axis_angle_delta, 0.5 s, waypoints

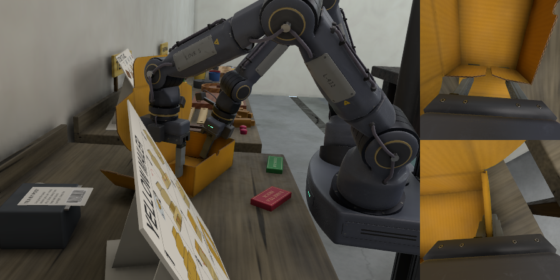R 478 -50 24, 36 -9 -93, -25 -97 0, 9. L 531 199 61, 1 0 -100, -97 23 -1, 73. Base. Camera 284 1014 394, 16 -94 -29, -98 -18 5

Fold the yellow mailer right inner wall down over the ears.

right position: 0.0 0.0 -0.1; rotation: 0.23 -0.94 0.25 0.4; gripper: 0.4
left position: -1.2 -5.1 -0.1; rotation: 0.29 0.73 -0.62 0.1; gripper: 10.6
base: 0.0 0.0 0.0
